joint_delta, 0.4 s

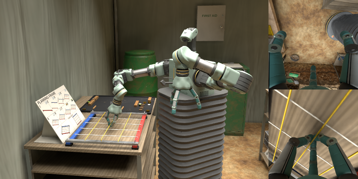R joints 77 38 -93 109 -153 104 74, 516 -201 43, 26 -14 -96, -80 53 -29, 0, tips 0 -7 146, 6 4 146, -6 4 146. L joints 119 72 -91 108 -132 148 -111, 383 417 327, 0 0 -100, 0 -100 0, 142, tips 0 82 147, 71 -41 147, -71 -41 147. Torso joints 357. Base. Camera 1114 1446 743, -41 -87 -26, -90 43 -2

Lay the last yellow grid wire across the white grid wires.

R503498485499506484514500t500506497i492495495m508495495 L501500499499500501499500 B500500500
